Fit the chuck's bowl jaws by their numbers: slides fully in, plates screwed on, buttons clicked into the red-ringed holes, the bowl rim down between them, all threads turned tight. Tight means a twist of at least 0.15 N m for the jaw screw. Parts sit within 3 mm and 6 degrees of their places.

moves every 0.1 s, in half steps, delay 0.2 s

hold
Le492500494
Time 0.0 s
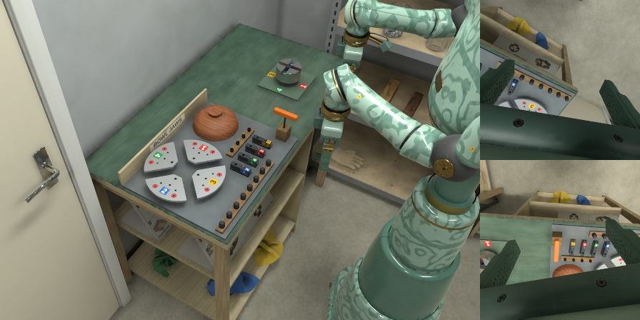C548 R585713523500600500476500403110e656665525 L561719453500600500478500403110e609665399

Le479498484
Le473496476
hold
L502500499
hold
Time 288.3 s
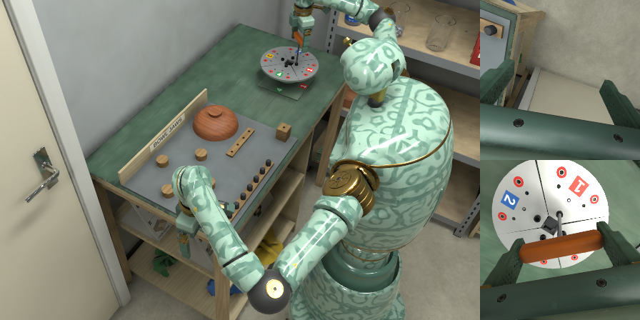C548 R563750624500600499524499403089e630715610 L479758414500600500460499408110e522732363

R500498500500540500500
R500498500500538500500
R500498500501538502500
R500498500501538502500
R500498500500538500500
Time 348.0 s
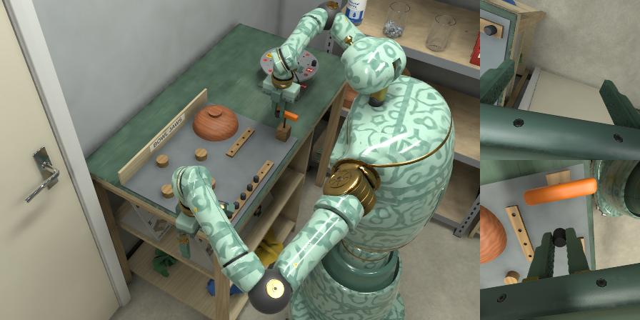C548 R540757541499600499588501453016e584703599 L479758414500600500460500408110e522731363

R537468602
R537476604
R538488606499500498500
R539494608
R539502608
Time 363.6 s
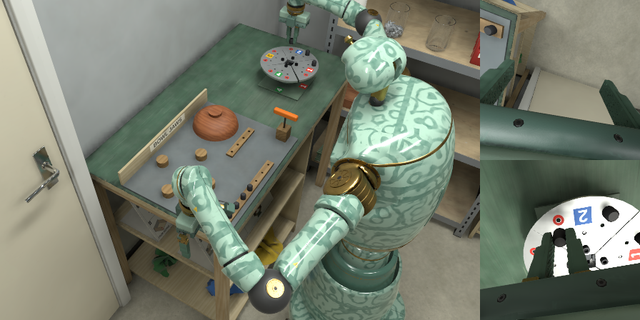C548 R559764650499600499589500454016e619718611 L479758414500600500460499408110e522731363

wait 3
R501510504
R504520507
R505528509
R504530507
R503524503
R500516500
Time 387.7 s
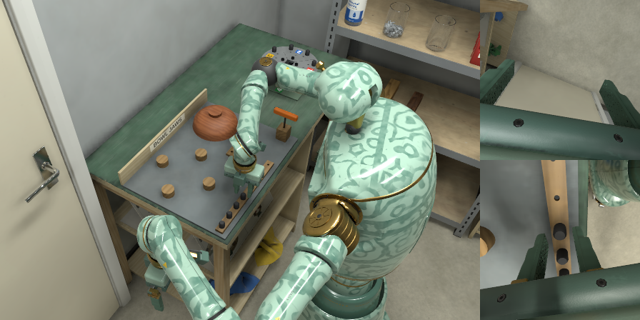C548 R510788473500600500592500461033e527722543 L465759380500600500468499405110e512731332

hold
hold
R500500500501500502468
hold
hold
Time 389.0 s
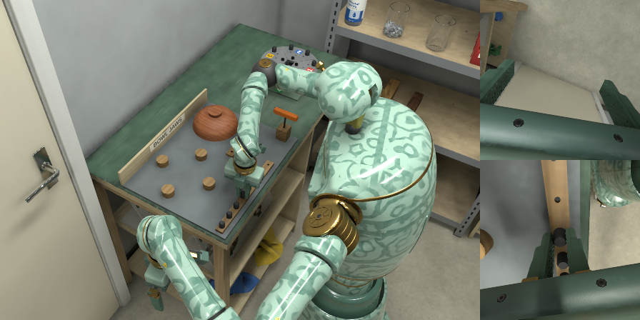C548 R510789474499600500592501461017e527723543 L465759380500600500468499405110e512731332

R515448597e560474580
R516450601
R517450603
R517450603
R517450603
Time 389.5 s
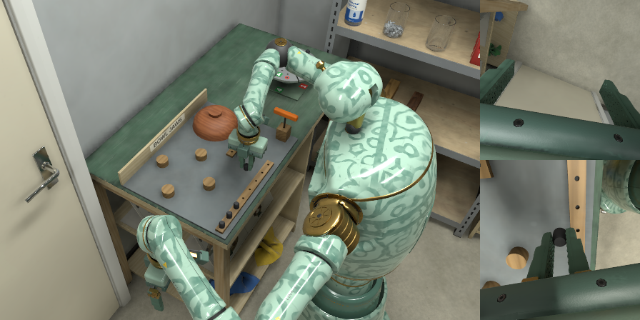C548 R513776494499600499592500461017e540715562 L465758380500600500468500405110e512731332

R515452604
R515456607
R516464608500500497500
R516470611
R517478613
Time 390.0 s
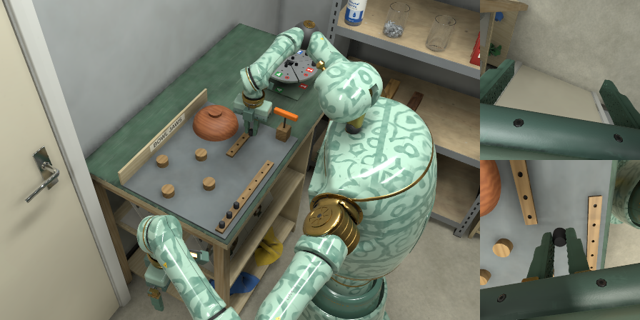C548 R517763524499600499592500461017e566710580 L465759380500600500468500405110e512731332

R516486614
R517494615
R517498615
R517500615
R517500615
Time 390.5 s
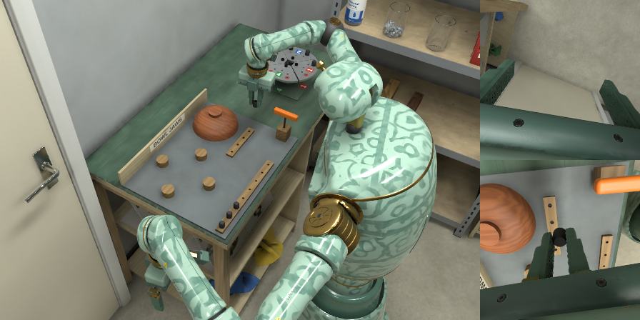C548 R520759550500600499592500461017e583712585 L465758380500600500468500405110e512731332

R517500615
R517500615502500499500
R517500615
R517500615
R519502614
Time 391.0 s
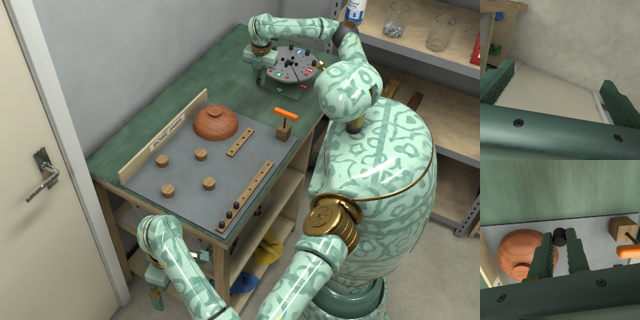C548 R525758582500600499592499462017e596716587 L465758380500600500468500405110e512731332

R519504614
R517508615
R515512612
R514518605
R514520592
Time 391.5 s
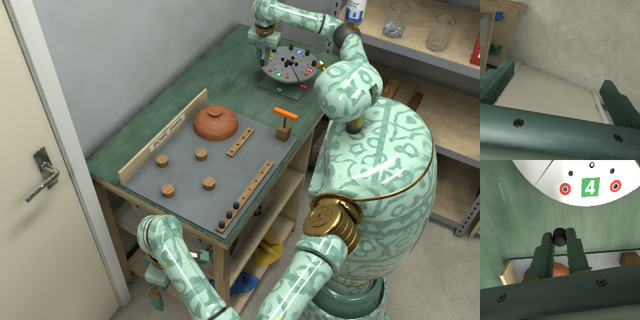C548 R529759609500600498592499461017e596718587 L465758380500600500468499405110e512731332

R512516568
R507512543502500499500
R504506520
R501502507
hold
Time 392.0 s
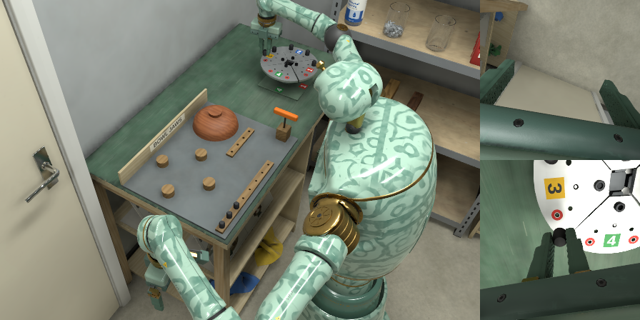C548 R531763629501600499592499461017e588719587 L465758380500600499468499405110e512731332

hold
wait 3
R503508503
R506520508
R506528508
R505530506501500502500
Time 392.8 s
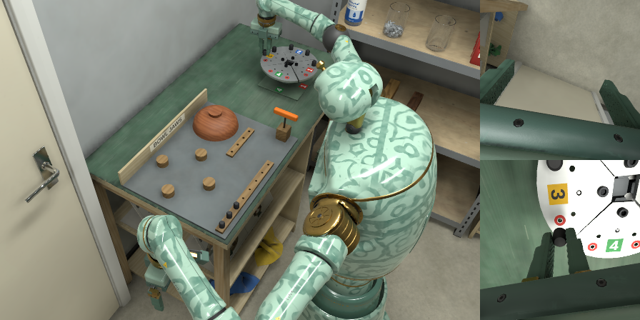C548 R532765631501600499592499461017e587719587 L465758380500600500468499405110e512731332

R504524502
R503516500
hold
R500502500
hold
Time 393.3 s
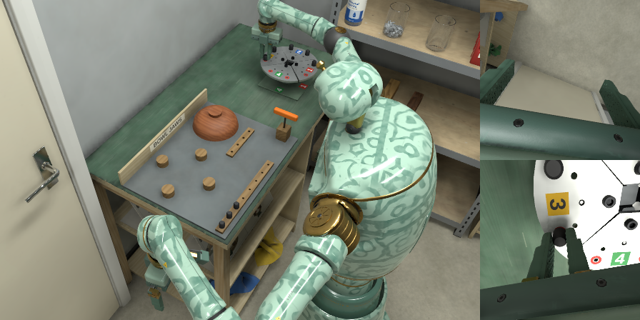C548 R532771632500600500592499461017e588722587 L465758380500600500468499405110e512731332

hold
R502504499
R502510499
R500516500
R500522500
R501528502
R501532502
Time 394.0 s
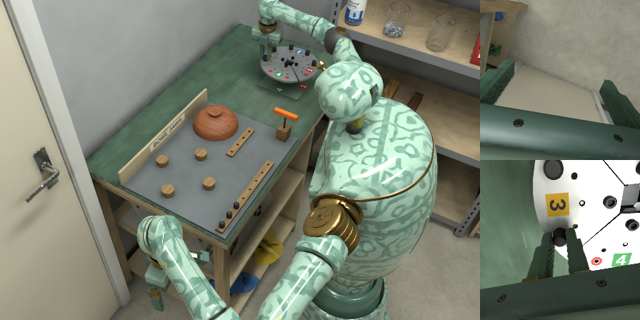C548 R532772632500600500592500461017e589722587 L465758379500600500468500405110e512731332

R501530502
hold
hold
R501514502
R503502500497498500500
R503498500
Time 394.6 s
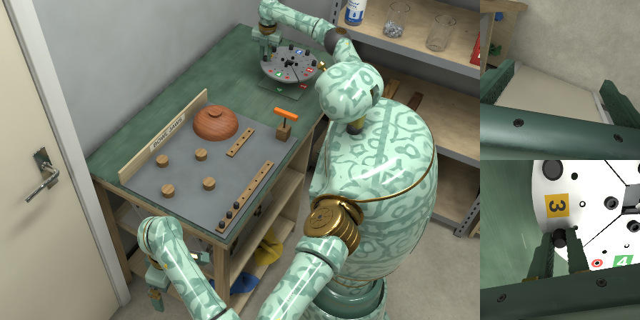C548 R532773631500600500592500461017e589722587 L465759379500600500468500405110e512731332

R504498499500498500500
R504496499
R504494499
hold
hold
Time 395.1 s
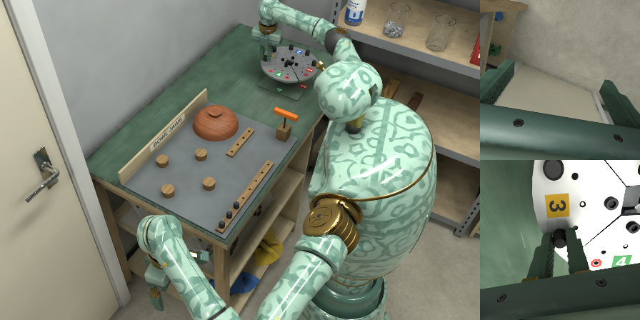C548 R533772631499600499593500463017e589722587 L465758380500600499468499405110e512731332

hold
R500498500
R500500500500500497515
hold
hold
hold
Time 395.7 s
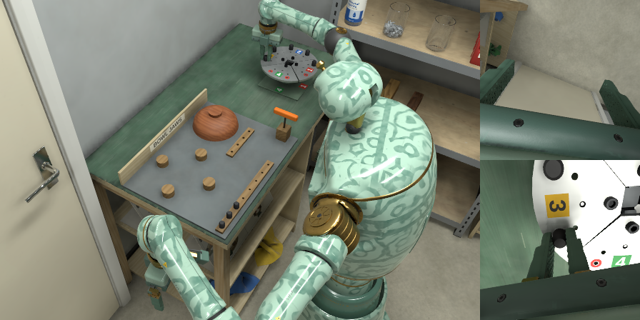C548 R533772632500600499593500463025e589722587 L465758380500600499468499405110e512731332

R499498498
R499486498
R499472496e504482499
R499456483e508480501
R495450463e518484500
R488462429
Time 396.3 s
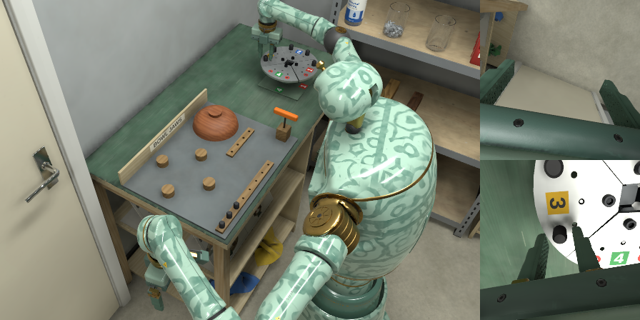C548 R532769631500600499593499463032e589720587 L465759380500600500468499405110e512731332

R485484403500500500500
R481496389
R481500386
R481500386
R481500386
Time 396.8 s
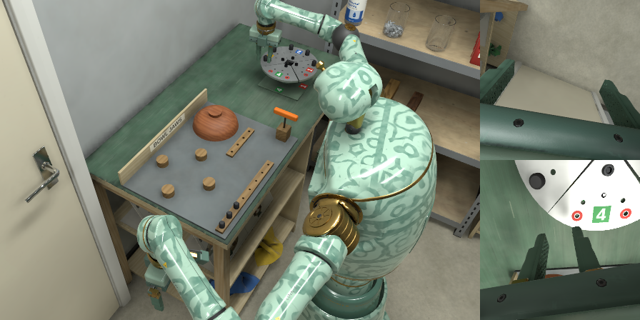C548 R529762612500600500593500463032e596719587 L465758380500600499468499405110e512731332

R480500384
R480500384498500501503
R480500384
R480500384e465486498
R481500386
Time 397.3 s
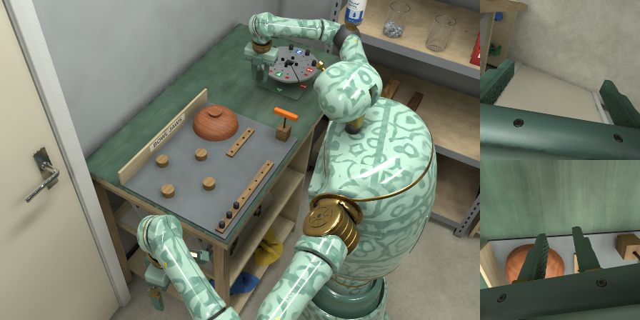C548 R524762580500600501593501463035e594718587 L465758380500600499468499405110e512731332

R481500386
R480502384
R480500384
R481500386
R481504386
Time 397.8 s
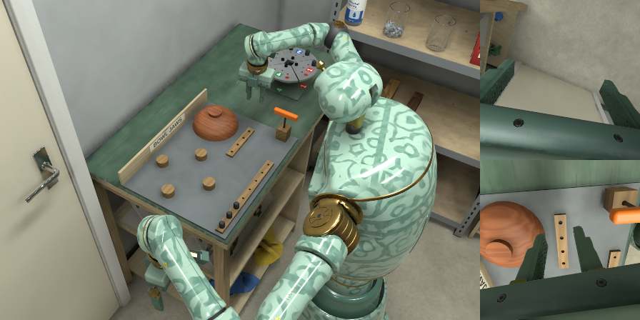C548 R519762551500600500593500463035e580714585 L465758380500600499468499405110e512731332

R481508386
R481512386
R480518387
R480522387
R481526389
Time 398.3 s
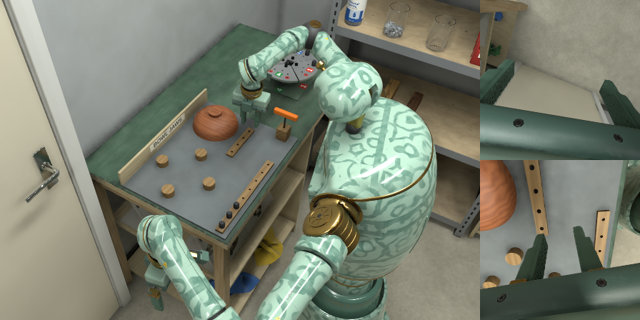C548 R515764525500600500593500463035e563711579 L465758380500600499468499405110e512731332

R482530390
R481532392
R479532390
R481532389500500503500
R482532390
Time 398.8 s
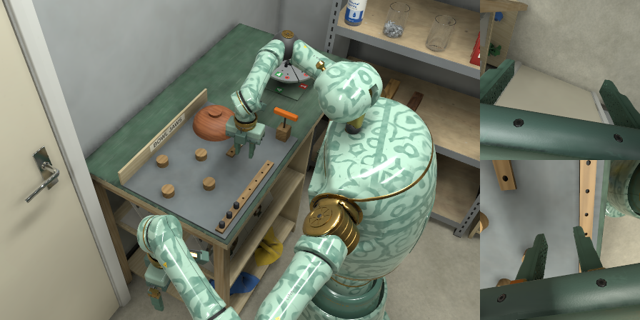C548 R510772494501600500593499463035e536712557 L465758380500600499468499405110e512731332

R481530399
R483528410
R488520432
R493512457
R496506480
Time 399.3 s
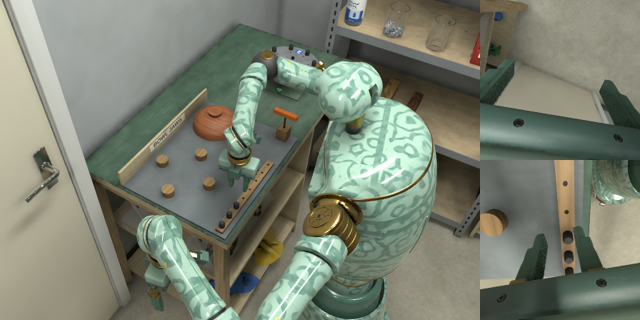C548 R506779470500600501593500463035e525715539 L465759380500600499468499405110e512731332

hold
hold
R500498500
hold
hold
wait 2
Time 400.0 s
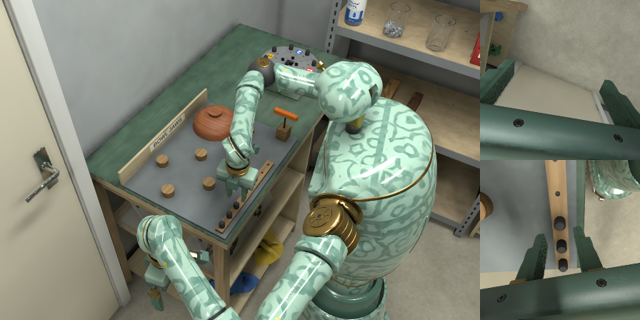C548 R505780464500600500593500463035e523716533 L465759380500600500468499405110e512731332

R501510502e499516498
R501522502
R501536502
R501542502
R502538499
R502528499
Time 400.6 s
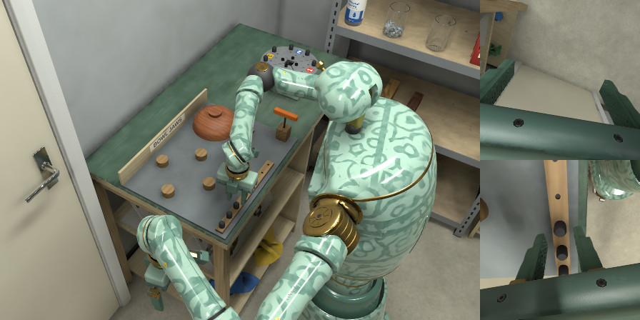C548 R505786464500600500593500463035e523720534 L465759380500600500468499405110e512731332

R502516499
hold
hold
R501498502500500500465
hold
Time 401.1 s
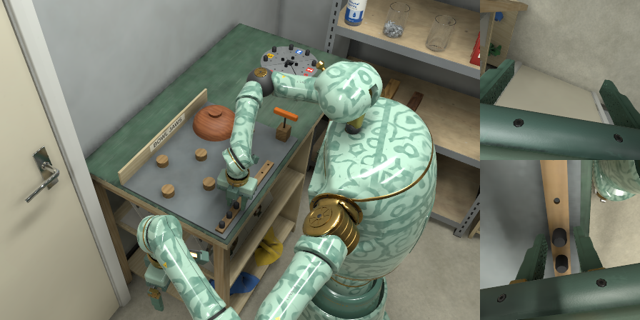C548 R505791464500600500593500463035e523725533 L465758380500600500468499405110e512731332

hold
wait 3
R500486500
R502472506
R508458532
R515452563
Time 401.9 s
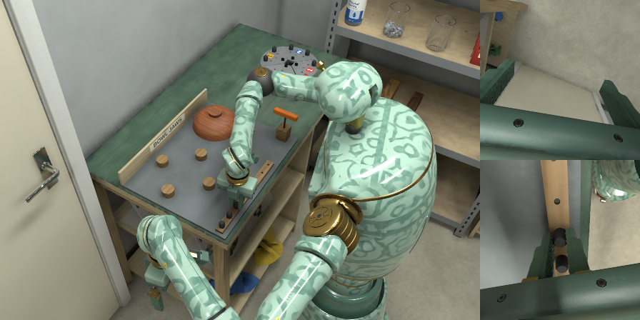C548 R505790464500600500593500463017e523724533 L465759380500600500468499405110e512731332

R520448587
R522450599
R525452603e558474587
R524452605
R525452606
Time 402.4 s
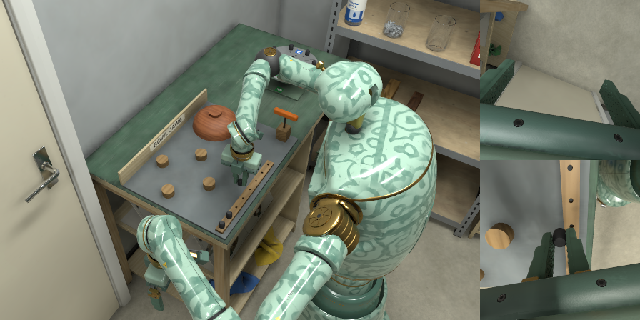C548 R508779481499600499593501463017e530715549 L465758380500600500468500405110e512731332

R525454606503500497500
R525458606
R525462609
R526470613
R526478613
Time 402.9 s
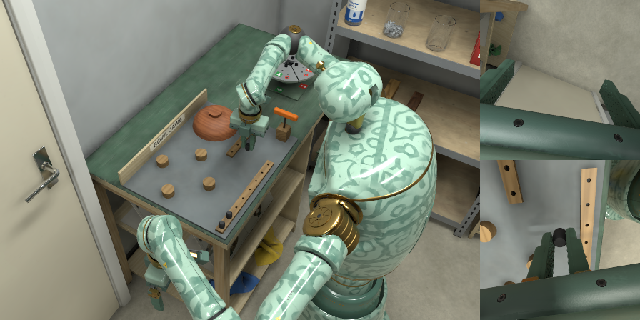C548 R514767508499600500593501463017e550709570 L465758380500600500468500405110e512731332

R524486615
R526492616
R526498616
R527500615
R526500616502500499500
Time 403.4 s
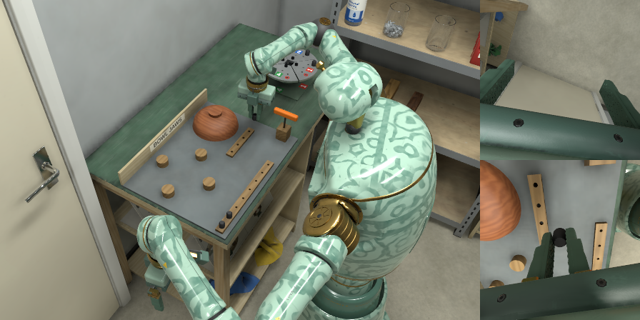C548 R520762537499600500593501463017e575711584 L465759380500600500468500405110e512731332

R527500618
R527500618
R528500616
R526500616
R526500616
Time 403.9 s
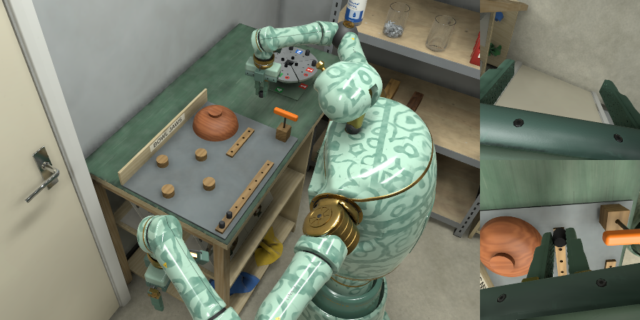C548 R526762566500600500593500463017e595716587 L465758380500600500468500405110e512731332

R526500616
R527500615
R526504608
R523506597
R517508571
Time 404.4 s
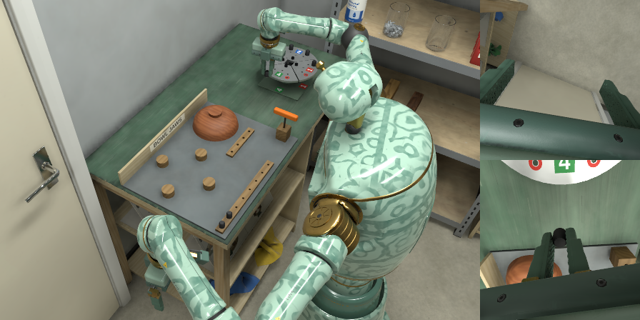C548 R533762596500600500593500463017e603719587 L465758380500600500468500405110e512731332

R510510544
R504506520
hold
hold
hold
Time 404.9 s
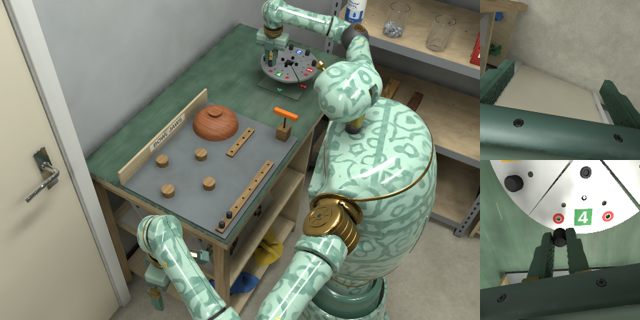C548 R536764612500600501593501463017e603719587 L465758380500600500468499405110e512731332

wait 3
R504510505
R505520509
R506528511
R505528506
R503524503
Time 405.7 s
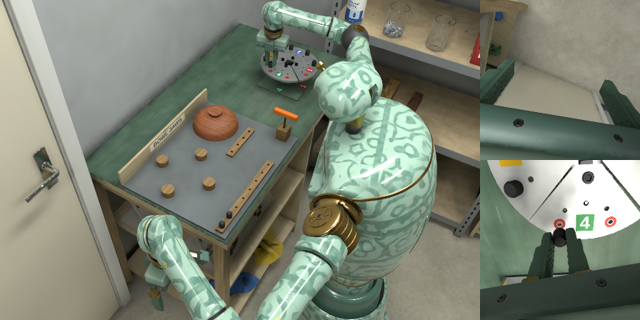C548 R537767614500600501593500463017e604720587 L465758380500600500468499405110e512731332

R500518500
hold
hold
hold
R502504499
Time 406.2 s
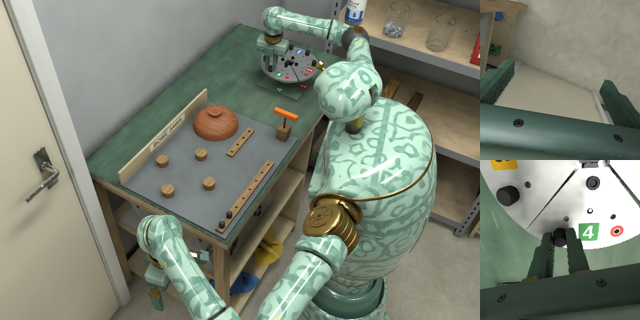C548 R537771614500600501593501463017e604721587 L465758380500600499468499405110e512731332

R502510499
R503516500
R503522500499500498500
R503528500
R503532500
hold
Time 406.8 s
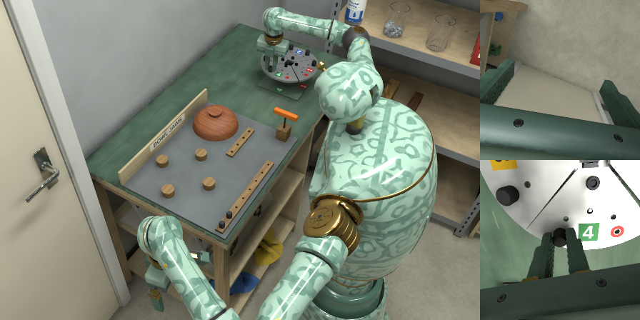C548 R537772614499600502593502463017e604721587 L465759379500600500468500405110e512731332

R503528500
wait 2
R503514500499498498500
R506504501
R506500501499496498500
R506498501
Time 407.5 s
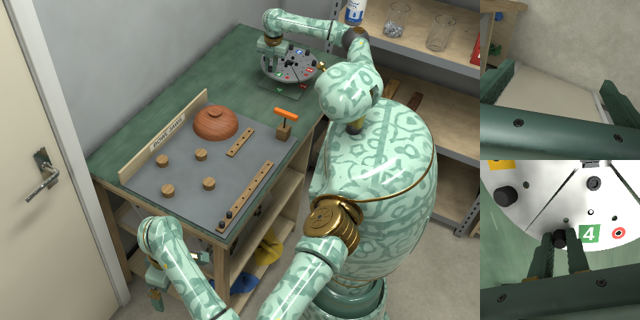C548 R537773614500600502593501463017e604721587 L465759379500600500468500405110e512731332

R506496501
hold
R504496502
hold
hold
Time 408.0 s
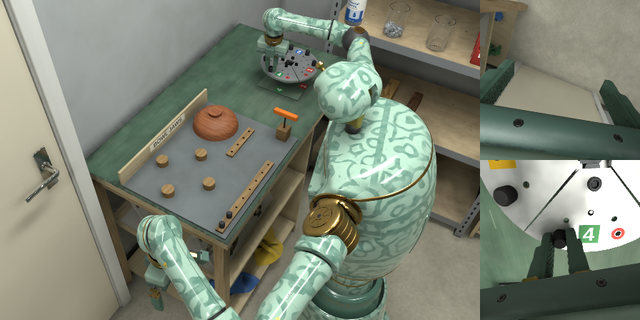C548 R537772614500600501594501465017e605721587 L465758380500600499468499405110e512731332

R503498500
R502500499502500499515
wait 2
R500500500499500498500
R500498500
R500486500
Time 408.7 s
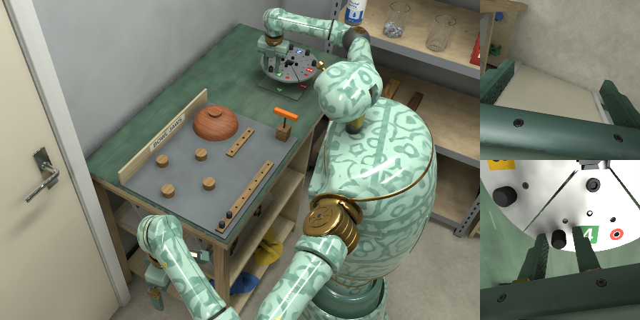C548 R537772614500600502594501465032e605721587 L465758380500600499468499405110e512731332

R500470497
R496454480
R490448459
R482462427
R476482401
